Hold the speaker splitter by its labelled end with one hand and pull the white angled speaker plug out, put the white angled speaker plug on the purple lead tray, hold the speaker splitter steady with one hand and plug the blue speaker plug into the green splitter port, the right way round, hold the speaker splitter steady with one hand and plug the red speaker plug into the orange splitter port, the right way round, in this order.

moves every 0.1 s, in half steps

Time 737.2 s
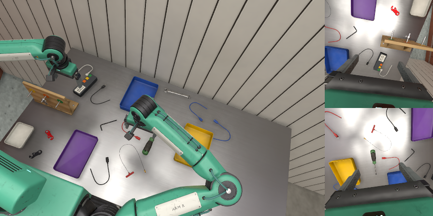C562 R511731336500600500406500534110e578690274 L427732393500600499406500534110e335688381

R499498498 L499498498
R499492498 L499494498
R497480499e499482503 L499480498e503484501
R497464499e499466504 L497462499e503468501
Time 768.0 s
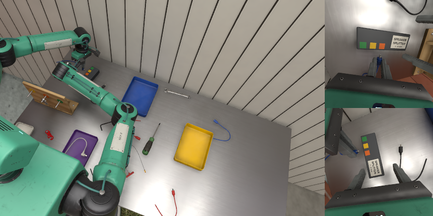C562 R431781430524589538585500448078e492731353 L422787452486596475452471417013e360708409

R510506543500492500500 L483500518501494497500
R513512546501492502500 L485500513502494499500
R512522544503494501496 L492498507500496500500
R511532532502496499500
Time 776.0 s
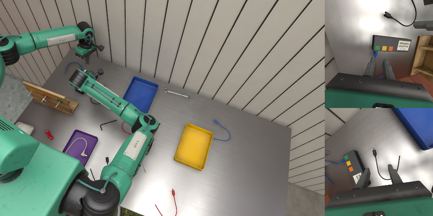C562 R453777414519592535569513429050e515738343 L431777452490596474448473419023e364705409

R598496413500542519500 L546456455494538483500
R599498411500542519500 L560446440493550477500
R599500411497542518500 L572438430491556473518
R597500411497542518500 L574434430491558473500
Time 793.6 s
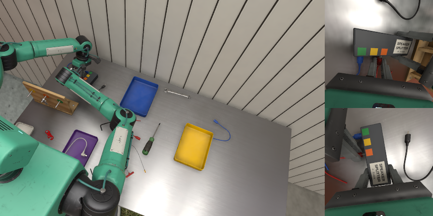C562 R429793426517593531588500452052e491739349 L422794441483591463457459420013e360713408

R499498498 L506498494
R497498499501498502500 L508496493
L506496494
L506496494
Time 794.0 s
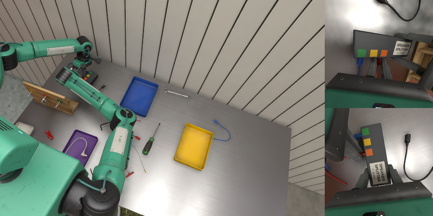C562 R429793426517593532588500452052e491739349 L423794440482591463457459420013e361713408

hold
hold
R496498499500496500500 L506496494
L508496493
R494498500501494502500 L510496491
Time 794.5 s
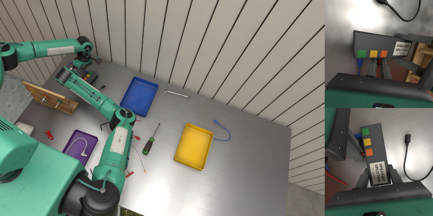C562 R429793426518593531588499452052e491739349 L423794440482591463457459419013e361713408

R492496501 L513496489
R490496501501492502500 L515496489
R489496504 L515496489
L515496489
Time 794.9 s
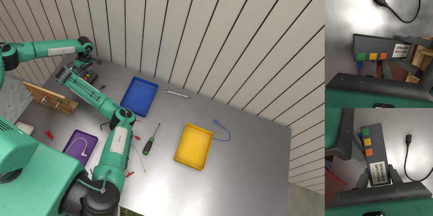C562 R428793426517593531588499453052e490738349 L424794440482591464457459419013e362713408

R490498501501492502500
hold
R491498499501494502500 L510496491
R495498497501496502500 L508496491
R497498497501498502500 L504496494
R499498496501500502500 L503496495
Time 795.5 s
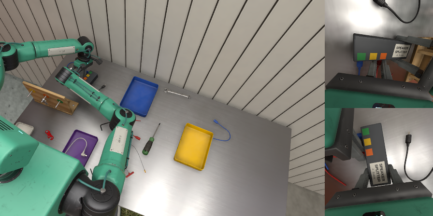C562 R428793426517593531588499453051e490738349 L424794440482591463457459419013e362713408

R501498496 L499496496
R503498495501500502500
L499496498
R503498497500502500500
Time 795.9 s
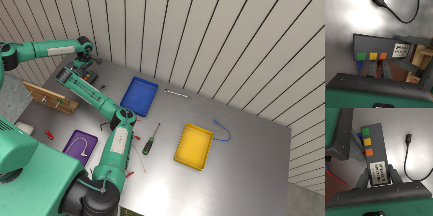C562 R428793426517593532588500453051e491739349 L424794440483591463457459420013e361713408

hold
hold
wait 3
L499496498500498500510
L501496497
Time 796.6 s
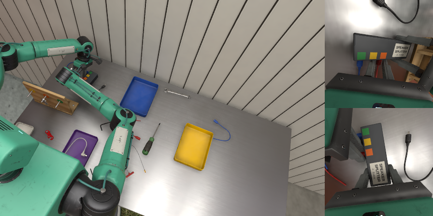C562 R428793426517593532588500453051e491739349 L424794440483591462457459419023e361713408

R503496497500502500522 L502492499
R501494496 L503480503
R498488494 L501464508
R496472489 L501440515504502499500
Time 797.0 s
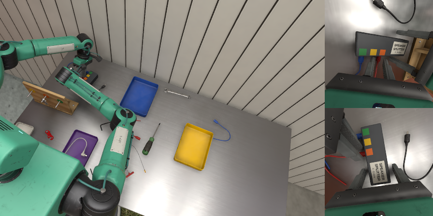C562 R428792425517593531588500452073e491738349 L424789441483591463457459419023e361712408

R494454481 L499416521510500497500
R490432470497500503500 L497398530516500493500
R486416458491500505500 L497392537522500491500
R486406444484500507500 L500396538526500489500e471442501
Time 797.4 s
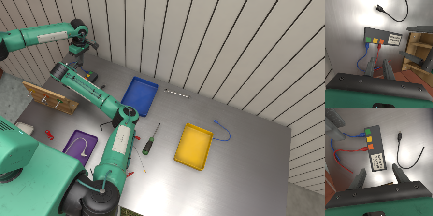C562 R426777418515595528588500452073e494735351 L424768449489596475455473415023e355701409

R485404433480500511500e515466514 L501410535527500487500e472448499
R488408430478500511500e525442519 L500434527520500491500
R490420438478500511500e528424522 L501460516513500494500
R493442454482500508500e521430518 L502480506
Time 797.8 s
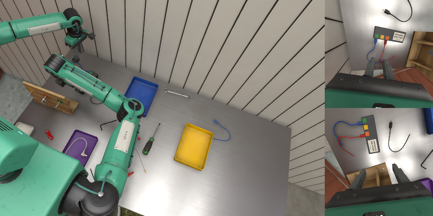C562 R423759405507599514588501452073e499724354 L424756455495599488454487412023e350692409

R495466470487500506500e513450513
R497484484e506474506
hold
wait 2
L501498497
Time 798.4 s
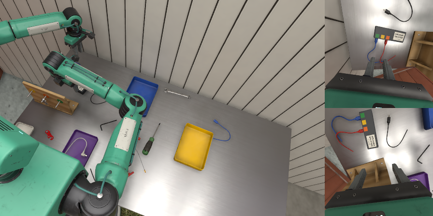C562 R422756403505599510588500452073e501717356 L423756455495599488454487412023e349692408

hold
hold
hold
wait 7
R501496497
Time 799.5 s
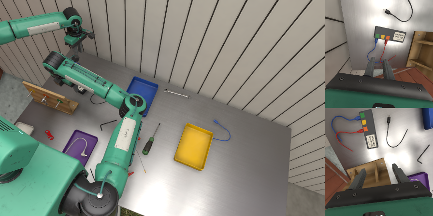C562 R422756403505599510588500452073e501717356 L424756455495599488454487412023e349692408

done
